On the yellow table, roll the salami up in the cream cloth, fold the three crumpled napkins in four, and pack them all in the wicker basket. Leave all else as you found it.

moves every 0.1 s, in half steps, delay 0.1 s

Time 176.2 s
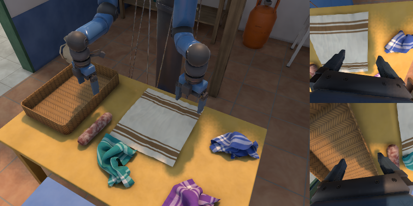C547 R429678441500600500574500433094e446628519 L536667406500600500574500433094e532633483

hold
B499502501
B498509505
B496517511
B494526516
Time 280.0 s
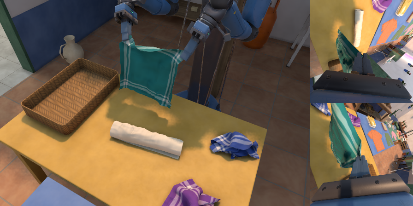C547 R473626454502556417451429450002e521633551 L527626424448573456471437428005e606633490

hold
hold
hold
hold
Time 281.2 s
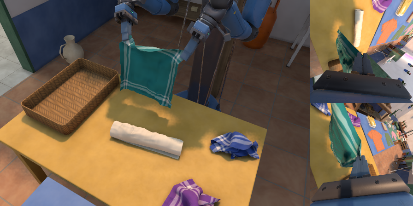C547 R473626454502556417451429450002e521633551 L527626424448573456471437428005e606633490

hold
R502500501499500498500
R506502502497500487500 L504500501499498498500
R508502502496500476500 L508502502497498497500
R510504503496498470500 L512502503495498497500
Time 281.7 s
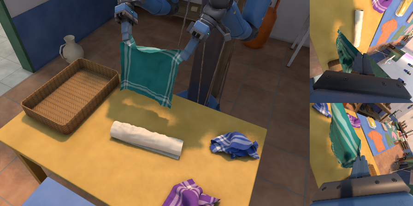C547 R474626454506555417446431451002e521633550 L528626424450574455471436429005e606633490

R513504506496498470500 L514502504495498497500
R513506506496500470500 L513504506497498497500
R513506506496498470500 L515504506496498499500
R515506506496498470500 L517504505494498498500
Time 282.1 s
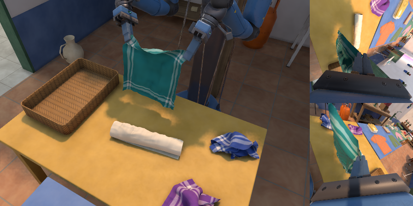C547 R477628455519549415432444453002e522633550 L531627425452573452470435430005e609633493

R515506506496500470500 L517504505495498497500
R514508508496500470500 L517504507497498497500
R513506507494498469500 L517504507497498497500
R513506506494498469500 L515504504495498497500
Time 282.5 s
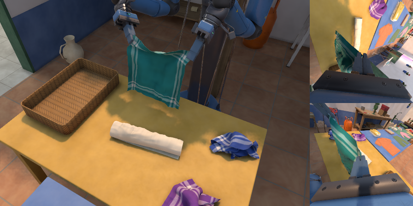C547 R480629456530540413421459454002e523633551 L535628426454572449470433432005e613633496

R515506506496498470500 L515506504495498497500
R513506507496498470500 L515504506497498497500
R513504506496500470500 L515504506497498497500
R511504505496500470500 L515504504495498497500
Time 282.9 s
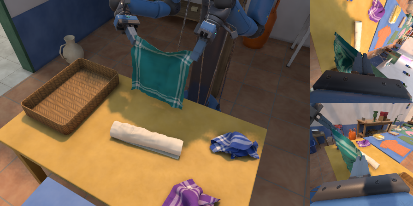C547 R483630458539528412414477454002e525633552 L538629427457572445469431434005e617633498

R509502504496498470500 L514502504495498497500
R507500504496498470500 L510502503497498497500
R505500503495498472500 L506502502496498499500
R503500503496500482500 L504500501
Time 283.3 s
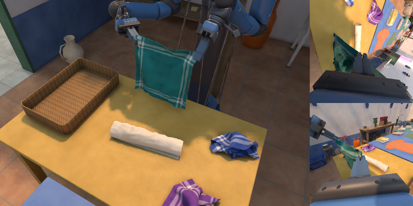C547 R485631459545515412411496454002e526633552 L541630428459571443469430436005e619633500

R502500501500500494500
hold
L500500500
hold
